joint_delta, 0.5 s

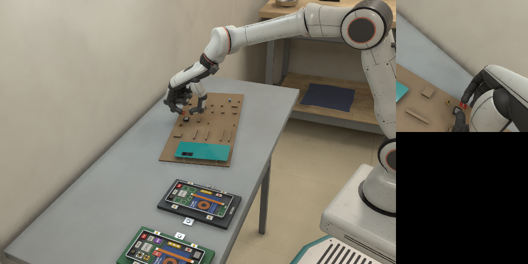R joints -8 21 90 16 45 -49, 709 186 36, -4 7 -100, 86 50 0, 9, tips 24 45 154, 25 88 157, 9 62 105, -14 57 94, -30 55 85. Torso joints 345. Base. Camera -74 927 706, 58 -58 -57, -74 -67 -5

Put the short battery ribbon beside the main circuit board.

R476481501539617333499t500500500i499499500m500500500r500499500l500500500 B500500500
